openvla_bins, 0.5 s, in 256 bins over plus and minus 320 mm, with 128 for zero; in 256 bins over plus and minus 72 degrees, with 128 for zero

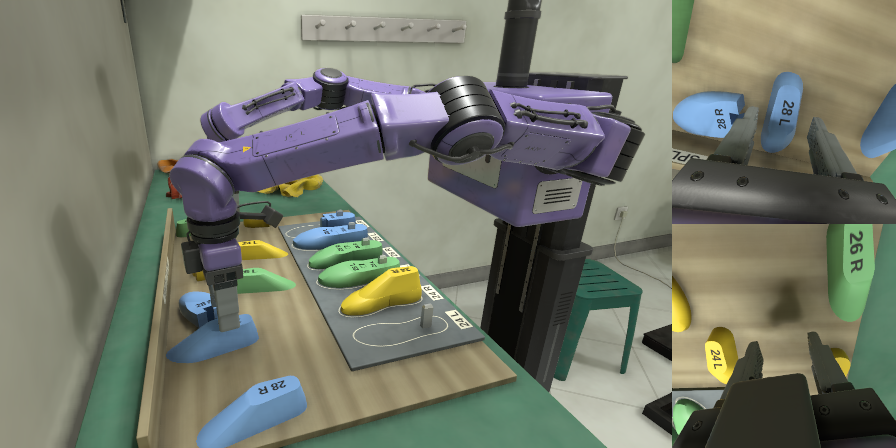R -251 -23 965, -2 93 37, -45 -34 83, 54. L -168 128 615, -1 92 39, 42 36 -83, 58. Base. Camera 1249, 1 -92 -38

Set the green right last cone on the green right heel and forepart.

99 124 140 124 120 135 146 128 128 128 128 128 128 157 128 128 128
